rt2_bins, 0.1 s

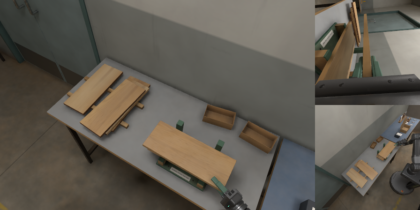R 519 -238 178, 38 92 -1, 0 1 100, 16. Base. Camera 124 -196 1148, 51 31 -80, 52 -86 0

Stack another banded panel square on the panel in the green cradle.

0 128 128 127 129 127 128 254 128 128 128
